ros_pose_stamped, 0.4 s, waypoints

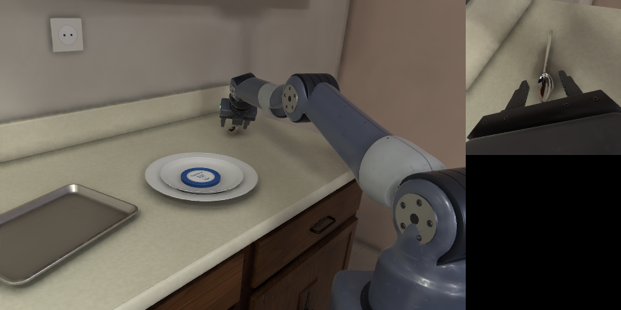R 286 -816 942, 4 -70 -71, -100 0 -5, 64. Camera 388 438 1345, -8 -92 -38, -100 6 7
pose: {position: {x: 0.2863, y: -0.8160, z: 0.9423}, orientation: {x: 0.648, y: -0.659, z: 0.286, w: 0.251}}
gripper: {position: 0.0639}

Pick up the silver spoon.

pose: {position: {x: 0.2883, y: -0.8148, z: 0.9373}, orientation: {x: 0.653, y: -0.655, z: 0.284, w: 0.252}}
gripper: {position: 0.0549}
